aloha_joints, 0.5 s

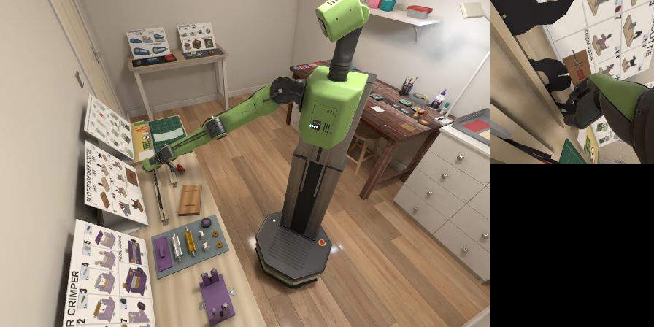R joints 23 50 18 -23 10, 329 -792 46, -38 -50 -78, 80 -60 0, 20, tips 15 29 124, 24 64 125, 7 64 126, -10 40 66. Torso joints 816. Base. Camera 867 105 940, -63 -36 -69, -49 87 0
[0.407, 0.868, 0.321, -0.401, 0.176, 0.21, 0.015, 0.029, 0.124, 0.024, 0.064, 0.125, 0.007, 0.064, 0.126, -0.010, 0.040, 0.066, 0.816, 0.000, 0.000, 0.000]

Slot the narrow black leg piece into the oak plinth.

[0.409, 0.867, 0.320, -0.401, 0.176, 0.09, 0.015, 0.035, 0.124, 0.024, 0.059, 0.125, 0.007, 0.056, 0.126, -0.010, 0.040, 0.066, 0.816, 0.000, 0.000, 0.000]
